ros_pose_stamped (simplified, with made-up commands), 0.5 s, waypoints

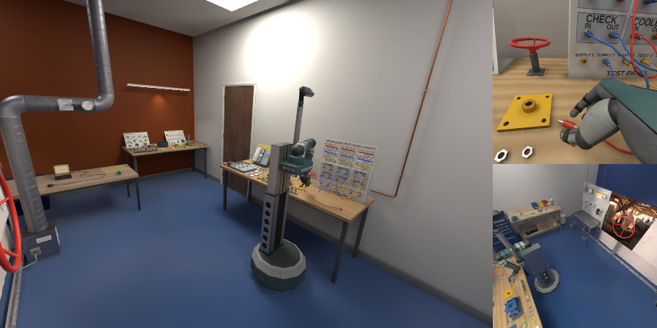R -37 438 856, -52 30 -80, 52 86 -2, 14, tips 15 27 124, 15 68 126, 6 43 74. Base. Camera 903 -1590 1711, -64 71 -28, 73 68 5
pose: {position: {x: -0.0367, y: 0.4384, z: 0.8556}, orientation: {x: -0.257, y: -0.914, z: -0.077, w: 0.305}}
gripper: {position: 0.0140}
thumb: {thumb_x: 0.0147, thumb_y: 0.0266, thumb_z: 0.1240}
index: {index_x: 0.0151, index_y: 0.0678, index_z: 0.1259}
middle: {middle_x: 0.0061, middle_y: 0.0434, middle_z: 0.0744}
base: {forward: 0.0000, left: 0.0000, turn_left: 0.000}

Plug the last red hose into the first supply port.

pose: {position: {x: -0.0275, y: 0.4702, z: 0.7997}, orientation: {x: -0.273, y: -0.908, z: -0.082, w: 0.307}}
gripper: {position: 0.0138}
thumb: {thumb_x: 0.0149, thumb_y: 0.0269, thumb_z: 0.1240}
index: {index_x: 0.0151, index_y: 0.0677, index_z: 0.1251}
middle: {middle_x: 0.0060, middle_y: 0.0434, middle_z: 0.0740}
base: {forward: 0.0001, left: 0.0000, turn_left: 0.000}
